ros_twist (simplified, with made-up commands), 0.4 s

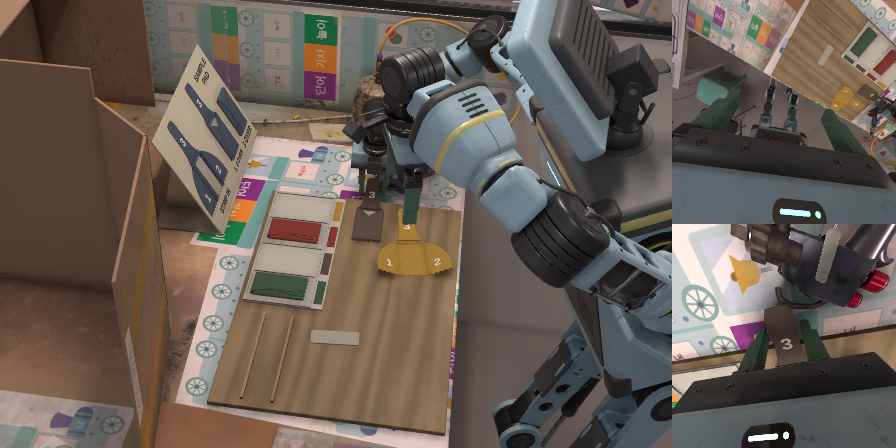R 323 -603 786, 1 0 -100, -96 28 -1, 43. L 433 69 1326, 0 0 -100, 0 -100 0, 110. Base. Camera 735 1190 2251, -13 -75 -65, -99 16 3

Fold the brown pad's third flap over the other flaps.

right_twist: {linear: {x: 0.000, y: 0.005, z: 0.017}, angular: {x: -0.24, y: 0.08, z: 0.00}}
right_gripper: {position: 0.038}
left_twist: {linear: {x: 0.000, y: 0.000, z: 0.000}, angular: {x: 0.00, y: 0.00, z: 0.00}}
left_gripper: {position: 0.110}
cmd_vel: {linear: {x: 0.000, y: 0.000}, angular: {z: 0.000}}
